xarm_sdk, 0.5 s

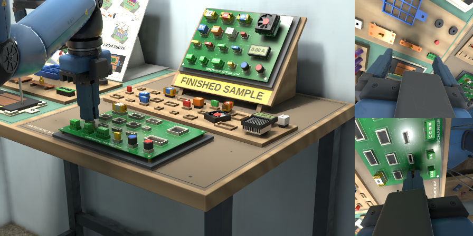R 367 -126 859, 0 0 -100, -100 9 0, 5. L 532 174 957, 9 -1 -100, 14 -99 2, 94. Base. Camera -413 -874 1217, 78 53 -33, 56 -83 -2
right.set_servo_cartesian([366.5, -126.4, 859.0, -179.9, 0.1, -95.0])
right.set_gripper_position(45)
left.set_servo_cartesian([532.4, 174.2, 956.6, 178.9, -4.9, 8.1])
left.set_gripper_position(850)
base.move(0.0, 0.0, 0.0)

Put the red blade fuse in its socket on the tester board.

right.set_servo_cartesian([366.6, -126.4, 860.8, -179.6, 0.1, -95.0])
right.set_gripper_position(181)
left.set_servo_cartesian([532.2, 174.2, 956.5, 178.9, -4.9, 8.1])
base.move(0.0, -0.1, 0.0)
